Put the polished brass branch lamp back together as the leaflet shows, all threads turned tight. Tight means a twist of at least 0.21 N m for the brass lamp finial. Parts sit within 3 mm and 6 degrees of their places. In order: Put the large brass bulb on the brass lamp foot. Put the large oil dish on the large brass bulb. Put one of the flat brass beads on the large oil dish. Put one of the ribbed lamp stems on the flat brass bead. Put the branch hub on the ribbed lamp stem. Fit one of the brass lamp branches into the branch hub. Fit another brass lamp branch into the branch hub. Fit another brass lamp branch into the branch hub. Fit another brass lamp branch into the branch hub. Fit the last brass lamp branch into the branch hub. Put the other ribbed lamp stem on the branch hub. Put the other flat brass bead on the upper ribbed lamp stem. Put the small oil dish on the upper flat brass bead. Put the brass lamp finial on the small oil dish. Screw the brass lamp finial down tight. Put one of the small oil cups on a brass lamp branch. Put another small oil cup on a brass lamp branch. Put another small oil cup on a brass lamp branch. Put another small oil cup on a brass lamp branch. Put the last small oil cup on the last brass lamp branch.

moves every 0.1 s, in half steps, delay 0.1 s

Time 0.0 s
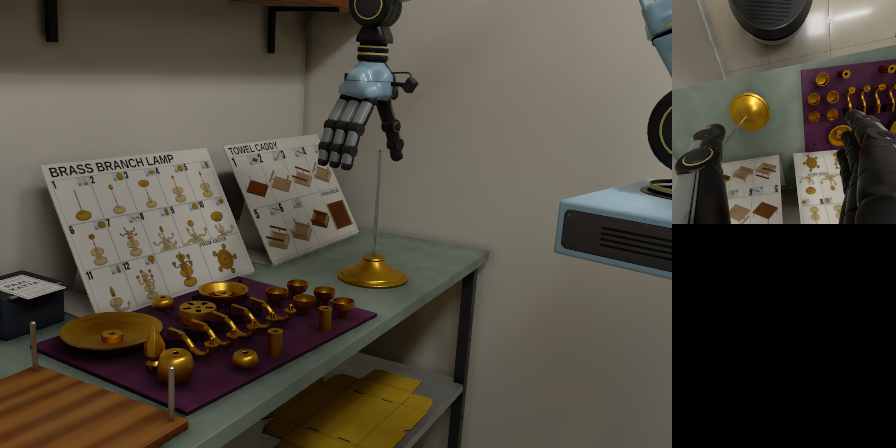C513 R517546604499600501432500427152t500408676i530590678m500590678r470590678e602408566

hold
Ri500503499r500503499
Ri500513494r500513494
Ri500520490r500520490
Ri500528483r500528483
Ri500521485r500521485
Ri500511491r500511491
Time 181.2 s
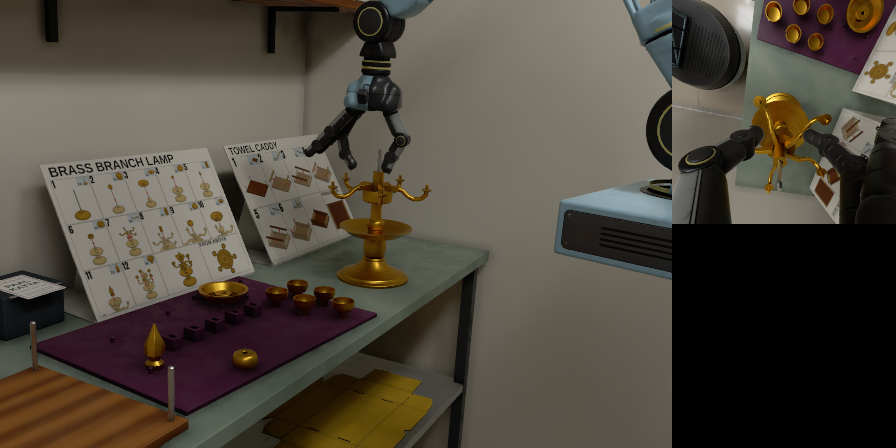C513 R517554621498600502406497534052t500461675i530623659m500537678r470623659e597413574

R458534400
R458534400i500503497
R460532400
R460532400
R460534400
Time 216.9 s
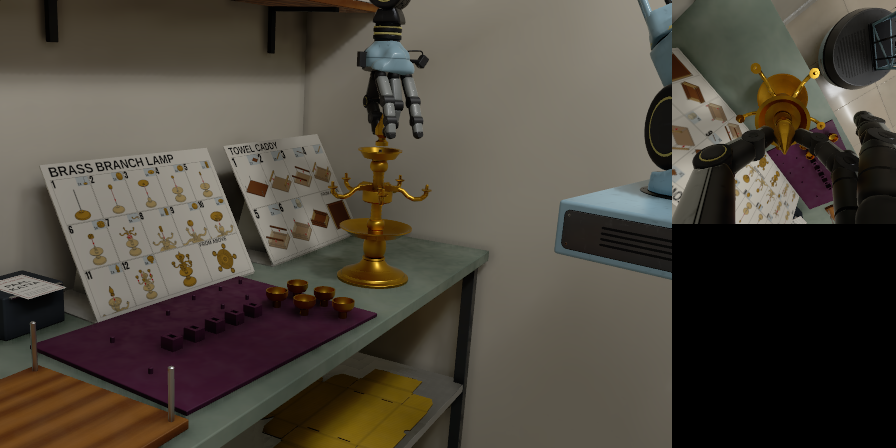C513 R526535641501600499540499408023t500476675i530599675m500522677r470595676e623419601

R498508502
R498508502
R498506500
R498506500
R500506500
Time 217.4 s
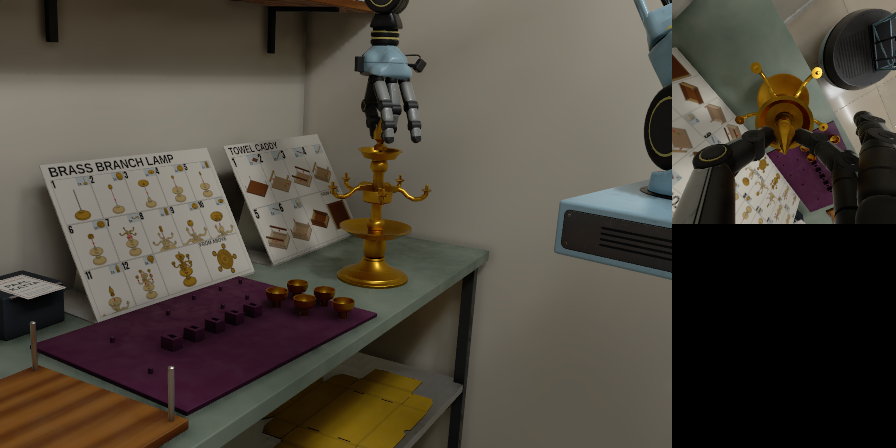C513 R526537641501600500540499408023t500476675i530599675m500523677r470595676e622420602

R500506500
R500498500
hold
hold
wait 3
R500500500500528500500
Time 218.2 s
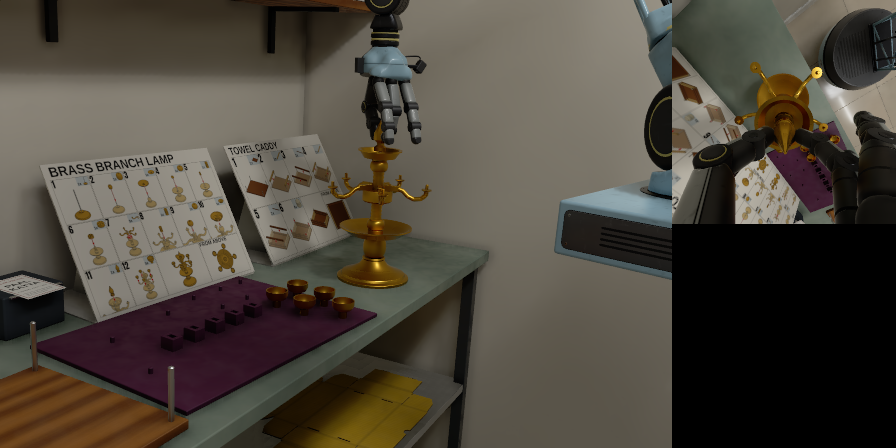C513 R526538641501600499540499408023t500476675i530599675m500523677r470595676e622420602

R500500500500558500500
R498500500500582498500
R498500500500592498500
R498500500500598498500
R498500500502600500500
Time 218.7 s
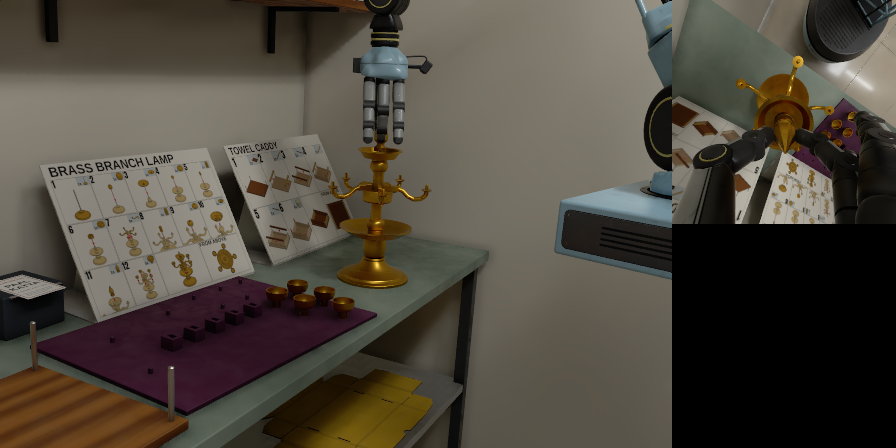C513 R526538641501600499481499402023t500476675i530599675m500523677r470595676e617417596

R498500500502600500500
R500500500500598500500
R500500500500596500500
R500500500500596498500
R500500500500596498500
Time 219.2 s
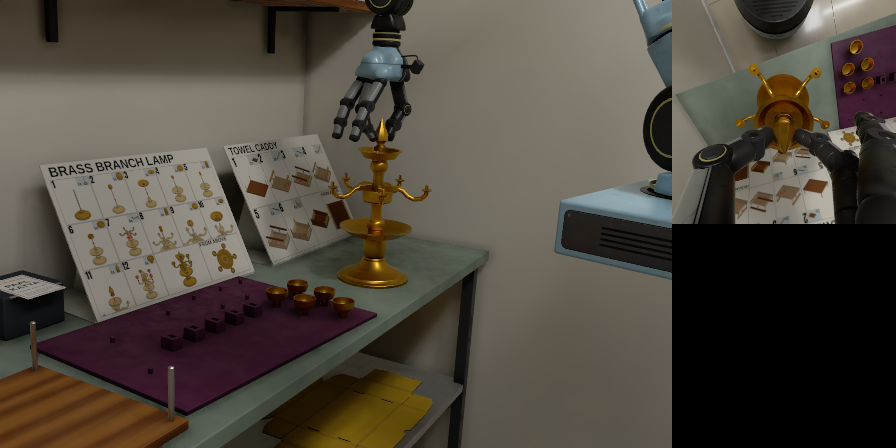C513 R526538641499600499413499451023t500476675i530599675m500522677r470595676e612414588

R500500500500596498500
R500500500502596500500
R500500500502596500500
R502500500500596500500e486496482
R502500502500596498500
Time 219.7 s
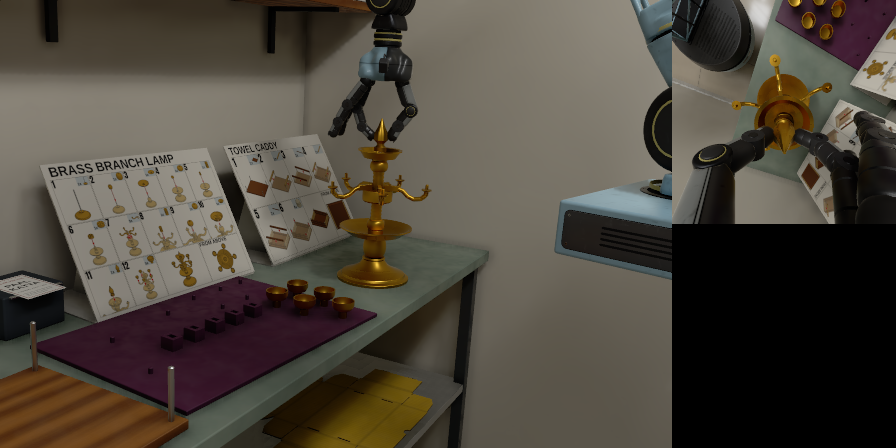C513 R526538641498600500406499534023t500476675i530599675m500522677r470595676e608412581

R502500502500596498500
R502500502500594498500
R502500502500592500500
R502500502500592500500
R502500502500592498500
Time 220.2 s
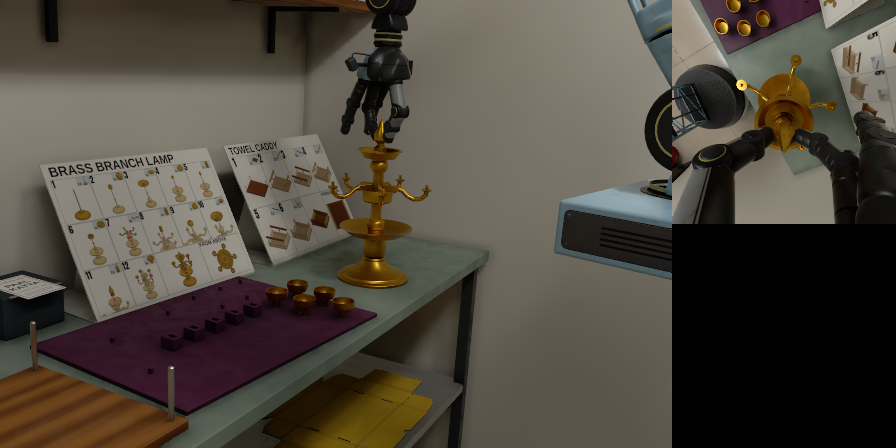C513 R526538641498600500462499593023t500476675i530599675m500522677r470595676e603411576

R502500502500592498500
R502500502500592498500
R504500502502592500500
R504500502500592498500
R504500502500592498500
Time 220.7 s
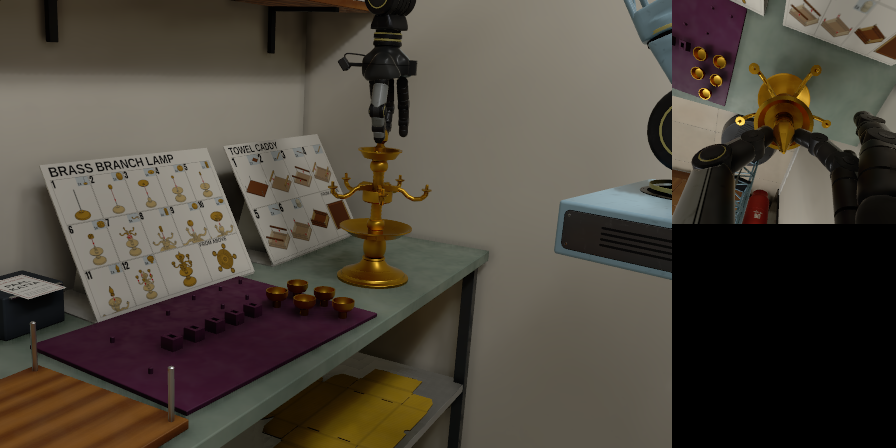C513 R526538641499600501542499591023t500475675i530599675m500521677r470595676e599411571

R502500502500592498500
R502500500502592500500e488502486
R502500500502592500500
R502500500500592498500
R502500502500592498500
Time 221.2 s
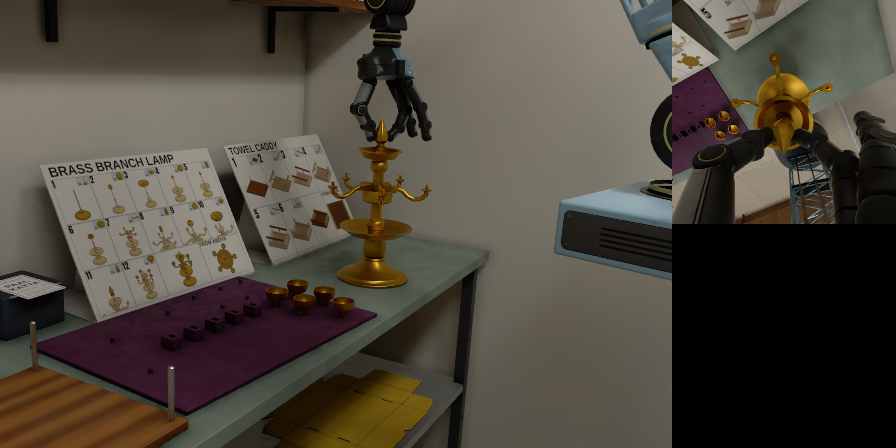C513 R526538641500600501595500532023t500475675i530599675m500521677r470595676e595411567

R502498502500586498500
R502492500500574500500
R502492500500548500500
hold
R502492502500504498500
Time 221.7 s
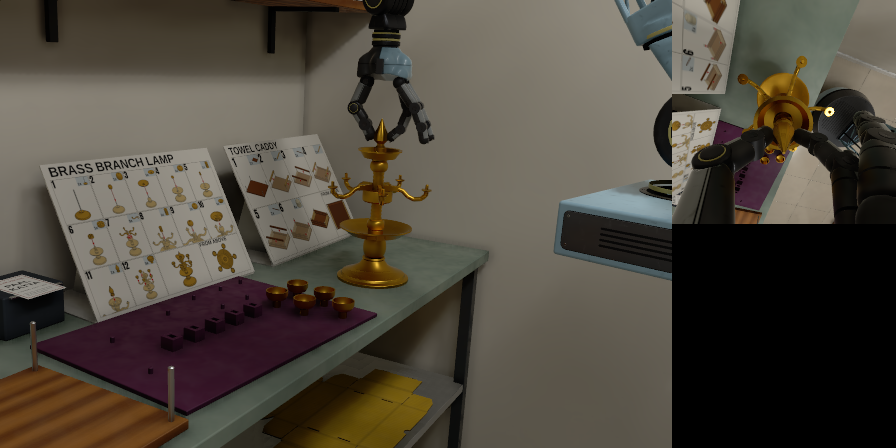C513 R526538641501600500596500472023t500475675i530599675m500522677r470595676e591412564

hold
hold
R504494500t500521492m500469486
R502496500500494500500t500509497m500486495
R502498502500472502500t500499500m500500501
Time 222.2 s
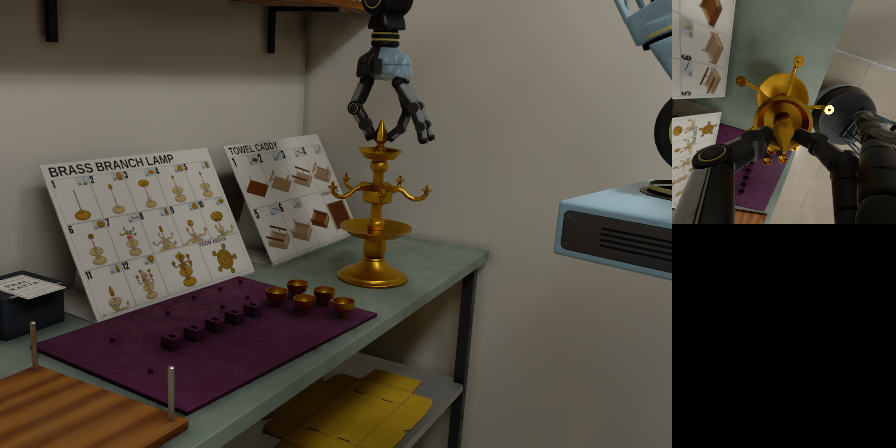C513 R526538641501600500596499472024t500475675i530599675m500522678r470595676e591412564

R500500504500446502500m500501500
R498504504500424502500t500499500
R498506502500412502500m500500499
R498506500498406502500t500498500m500501499
R500502498498404500500t500496500m500503499
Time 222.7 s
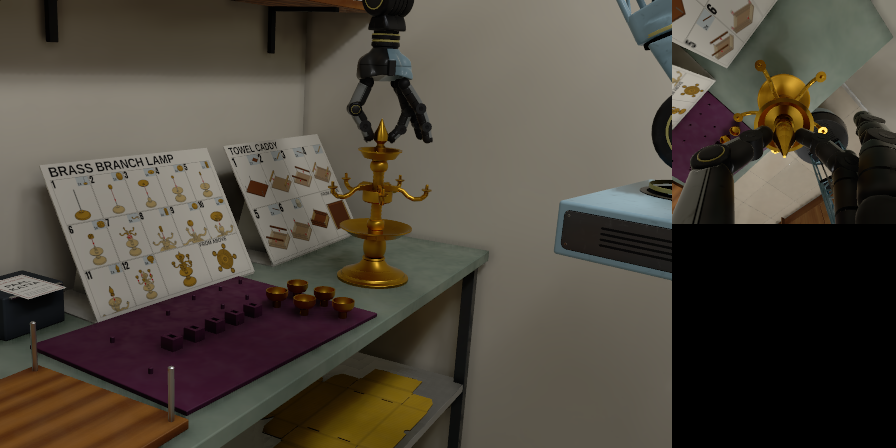C513 R526538641500600501594500535029t500473675i530599675m500525678r470595676e594412568

R500502500500404500500
R500500498500404502500i500506497m500503500r500507497
R502498500500404502500i500514491r500516491e525498523
R502500500498404502500i500518488m500502501r500517490
R502500500498404500500t500499501i500516489r500516490
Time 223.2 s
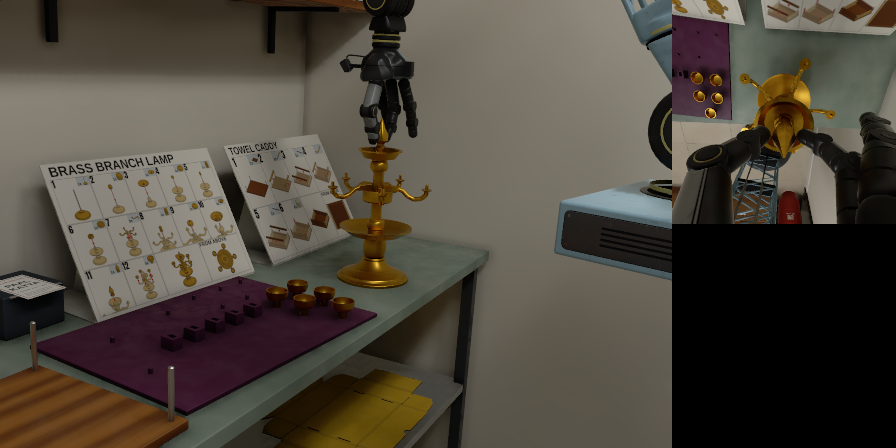C513 R526539641500600500534500594035t500470675i530611668m500528677r470608669e599411573

R502500498500404500500i500512491r500513491
R500498498500404502500i500507494r500511492
R502500500500404502500i500504496r500507494
R502500502498404500500
R502500500498404500500i500502498r500501499
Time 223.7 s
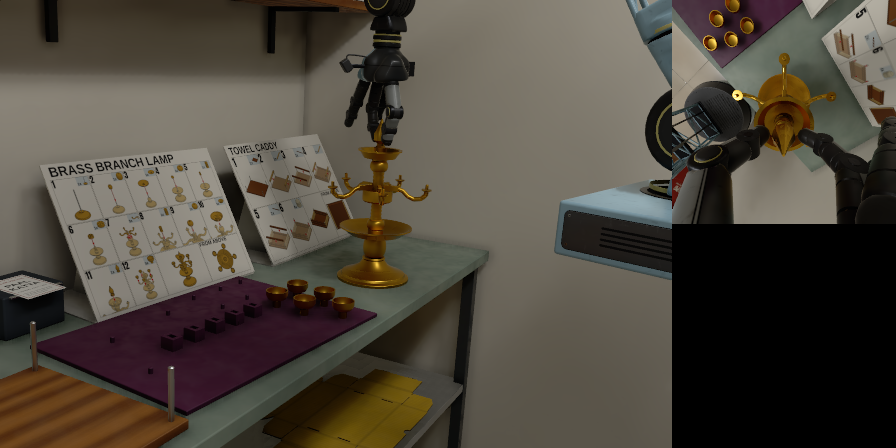C513 R526539641500600500452500587037t500469676i530623658m500529678r470622660e604412578

R500500498498406500500
R502500498500406502500r500505496
R500500500500404502500
R500498502500404500500r500502498
R500500502500404500500e520506531
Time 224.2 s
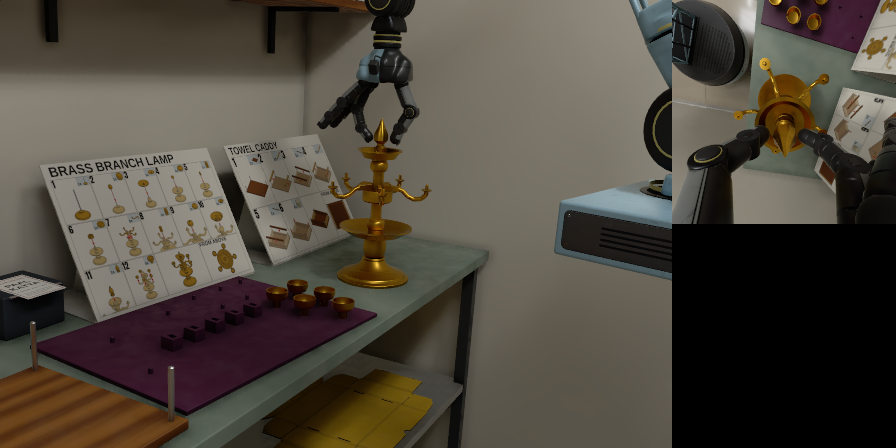C513 R526539641500600500402500521037t500469676i530625657m500529678r470625657e608413583

R500500500498404500500
R500500502498404500500
R498500502500406502500
R498500500500406502500
R500500500500404500500
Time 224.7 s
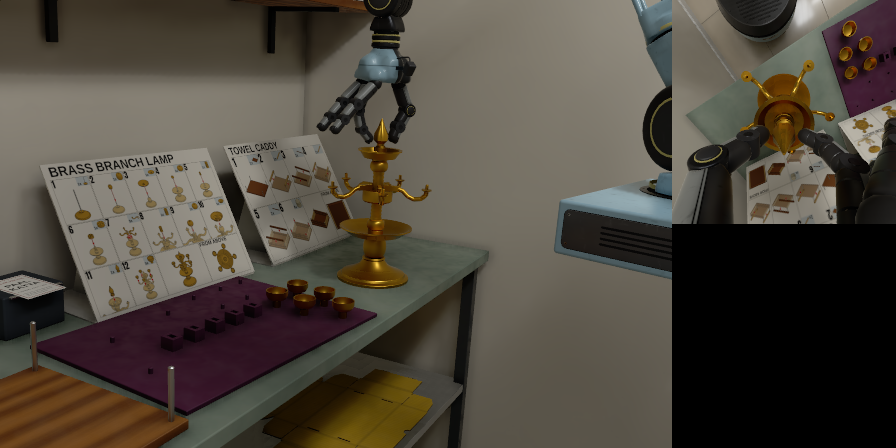C513 R526539641500600500420500441037t500469676i530625657m500529678r470625657e613414590

R500500502500402500500
R498500502498402500500
R500500502498400500500
R500500502500400502500
R500502502500404502500
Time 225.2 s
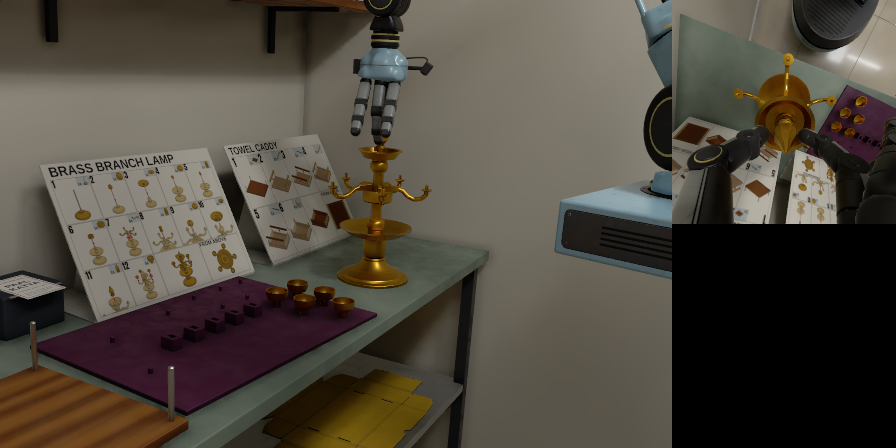C513 R526539642500600500495500400037t500469676i530625657m500529678r470625657e619418598

R500498500500416500500e524518533
R498500500500436500500
R498500502500468500500
hold
R500500498500500500500
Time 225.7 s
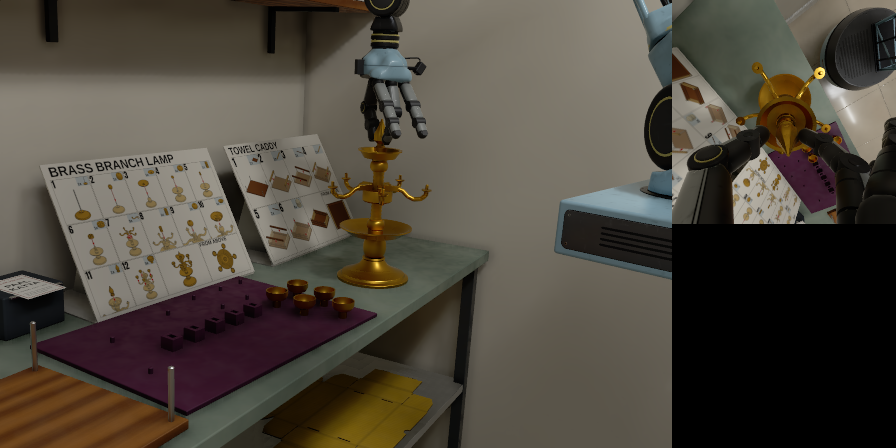C513 R526539642500600500540500408038t500469676i530625657m500529678r470625657e622421603

hold
Rt500502500m500499500
Rt500505500m500495500
R500500500500502500500t500508500m500492500
R500500498500522500500t500510500m500494500
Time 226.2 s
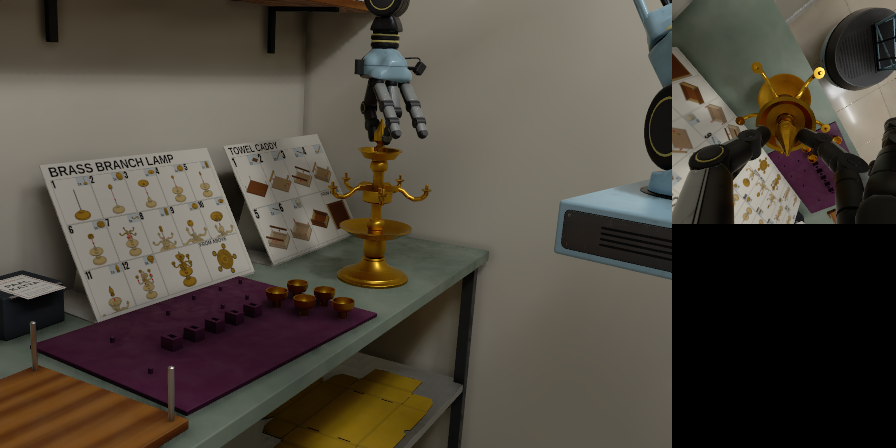C513 R526539642500600500540500408031t500473676i530625657m500527679r470625657e622420603

R500500498500550500500t500501499m500497499
R500502500500576500500t500506497i500496504m500486495r500496504
R500502500500592500500t500515493i500493506m500472488r500493506
R502500500500598500500t500523490i500493506m500463482r500493506
R502498500500598500500i500492506r500492506
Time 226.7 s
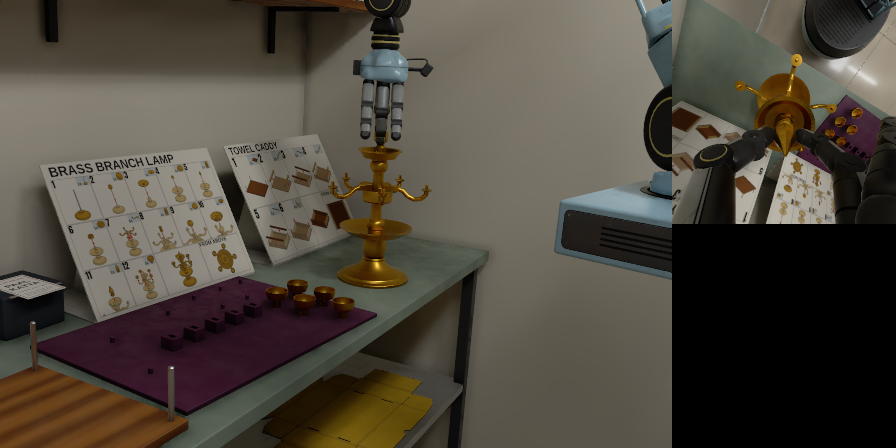C513 R526539641500600500476500403023t500477675i530619662m500523677r470619662e618417596

R502498500500596498500t500523490i500492506m500464483r500492506
R502498498500596498500i500492506r500492506
R502498498500596498500i500492505r500492505
R502498498502596500500i500492505m500464483r500492505
R502498498502596500500i500492505r500492505
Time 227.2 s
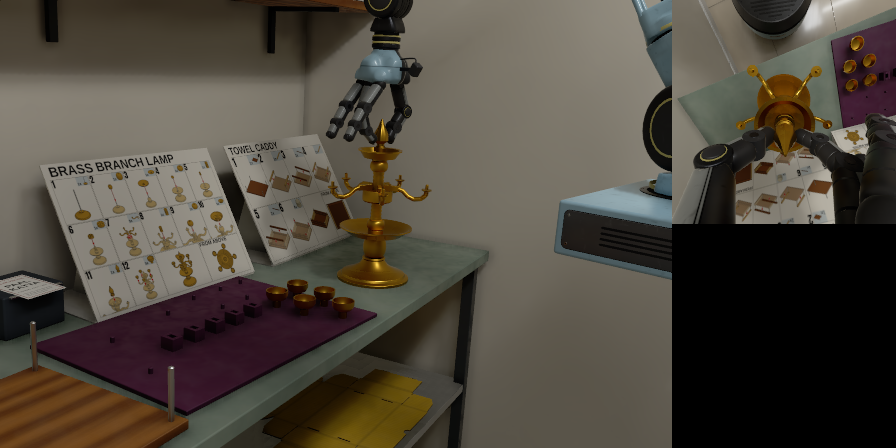C513 R526539642500600499411500455023t500477675i530607670m500523677r470607670e612414588

R502498496500596498500i500492505r500492504
R500498498500596498500
R500498498500596498500
R500498498500598498500i500499500r500495502
R500498498500598500500e486496482
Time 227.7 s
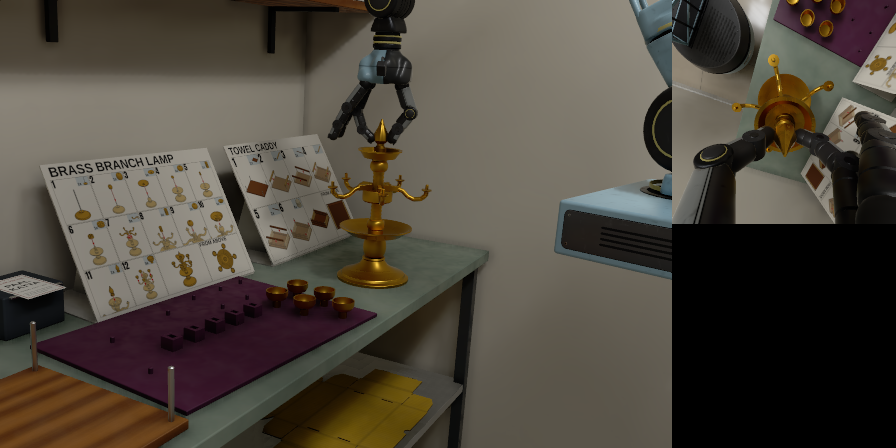C513 R526539641500600499408500538023t500477675i530599675m500523677r470598675e607412582

R500498498502596500500
R498498500502596498500i500497501
R498498500500596498500
R498498500500594498500
R498498502500592500500i500497501
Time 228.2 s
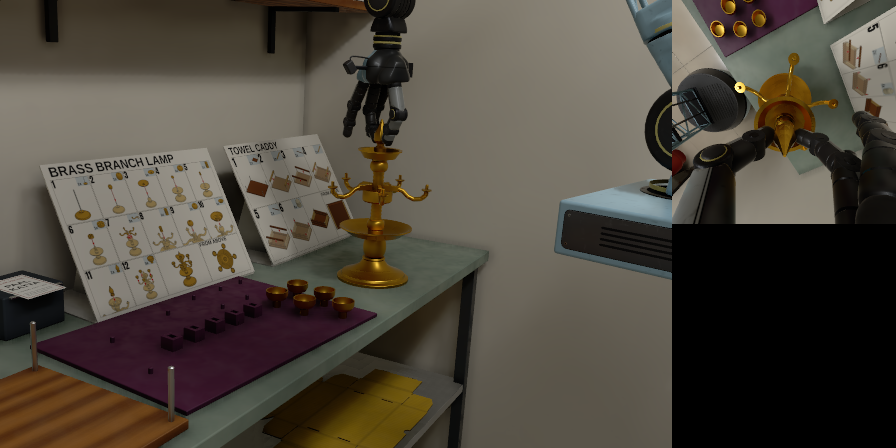C513 R526539641500600500468500595023t500477675i530597675m500523677r470595676e603411577

R498498502500592500500
R498498502500594500500
R498498502500594498500
R498498504500592498500
R498498504500592500500
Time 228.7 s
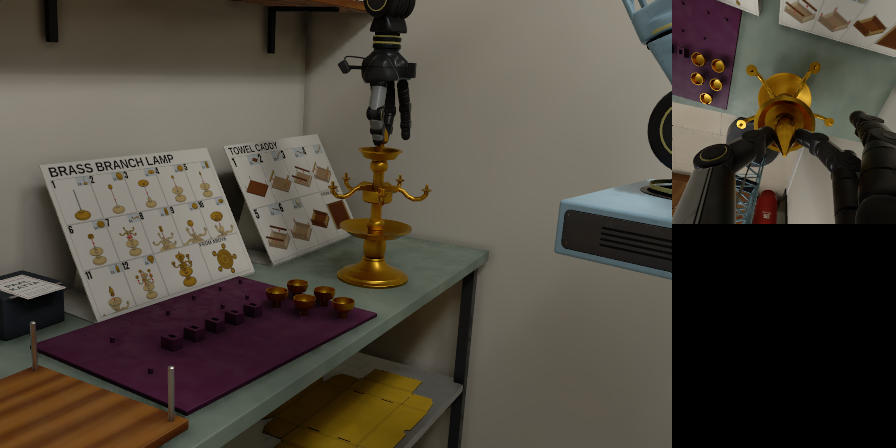C513 R526539641500600500548500588023t500477675i530594676m500523677r470595676e598411572

R498498504502592500500
R498498504502592500500
R498498504500594498500e483504488
R497498506500596500500
R497498506500596500500
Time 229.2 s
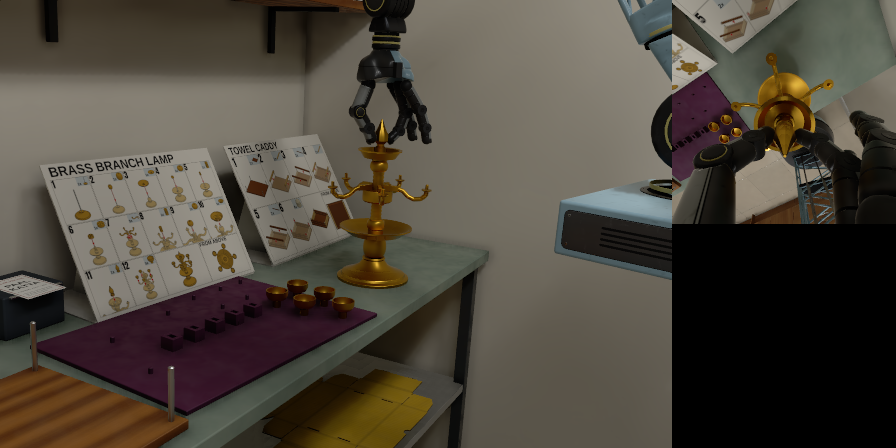C513 R526539641500600500597500524023t500477675i530594676m500523677r470595676e594412568

R497498506502586500500
R497498506500572498500
R497498506500548498500
hold
R500498504
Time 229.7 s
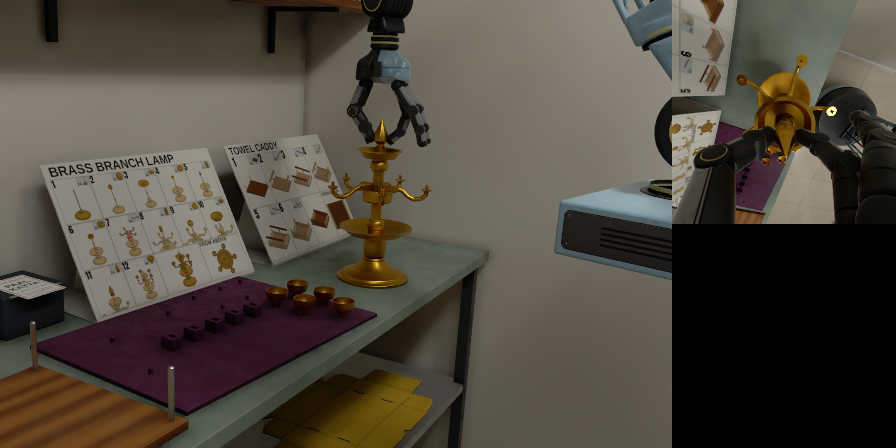C513 R526539641501600500596499471023t500477675i530594676m500524677r470595676e590413565

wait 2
R500500504t500515494m500475490
R500500504500494502500t500504499m500494499
R500498504500472502500t500499500m500500501
R502498502500446502500m500499500
R502498502500422500500t500499500m500499499
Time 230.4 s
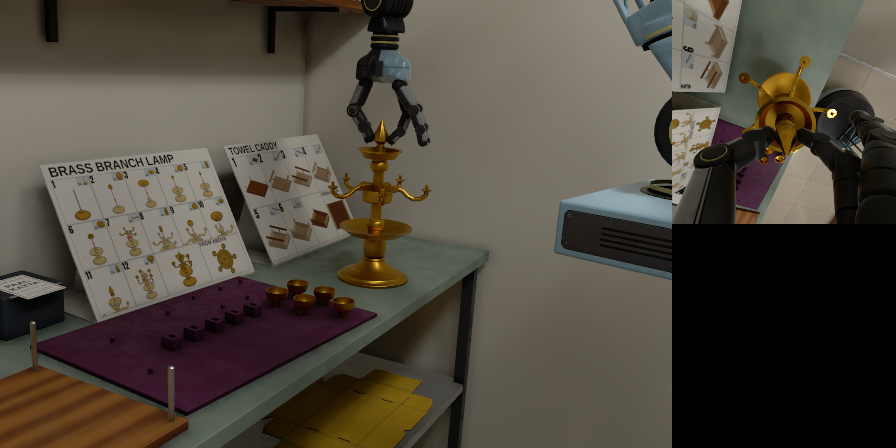C513 R526539641500600500599500489027t500476675i530594676m500526679r470595676e591412566

R502498498500408500500t500499500m500499499
R502500498500402502500t500497500m500503499
R502500498500402502500t500496499m500503499
R502500500500404502500t500496499m500503499
R500500500500404500500i500502499m500501500r500502499
